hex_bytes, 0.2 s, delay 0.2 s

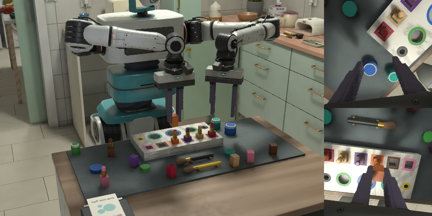R 36 568 1298, 0 100 0, -94 0 -35, 21. L 215 591 1402, -1 100 -1, -95 0 32, 63. Base. Camera 698, 0 38 93, 100 1 0

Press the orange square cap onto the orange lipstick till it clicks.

80080080B800800800EE979C7898CF81880575E829800800800
